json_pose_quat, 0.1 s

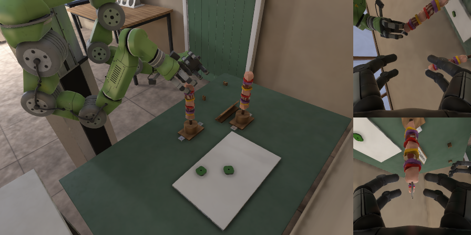R 479 -1 250, 61 34 -72, -49 87 0, 48, tips 18 -32 131, 18 32 131, -18 31 130, -18 -31 131. L 464 189 214, 41 -87 28, 62 4 -79, 60, tips 18 38 139, 18 -38 138, -18 -38 138, -18 38 139. Base. Camera 649 -670 670, -26 72 -65, 96 28 -7
{"right": {"position": [0.479, -0.001, 0.250], "rotation": [0.363, -0.233, 0.897, 0.096], "gripper": 0.048, "thumb": [0.018, -0.032, 0.131], "index": [0.018, 0.032, 0.131], "middle": [-0.018, 0.031, 0.130], "ring": [-0.018, -0.031, 0.131]}, "left": {"position": [0.464, 0.189, 0.214], "rotation": [0.403, 0.050, 0.598, -0.691], "gripper": 0.060, "thumb": [0.018, 0.038, 0.139], "index": [0.018, -0.038, 0.138], "middle": [-0.018, -0.038, 0.138], "ring": [-0.018, 0.038, 0.139]}, "base": [0.000, 0.000, 0.000]}

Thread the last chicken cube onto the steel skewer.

{"right": {"position": [0.461, -0.045, 0.261], "rotation": [0.338, -0.263, 0.898, 0.100], "gripper": 0.047, "thumb": [0.018, -0.031, 0.131], "ring": [-0.018, -0.032, 0.131]}, "left": {"position": [0.463, 0.189, 0.214], "middle": [-0.018, -0.038, 0.139]}}
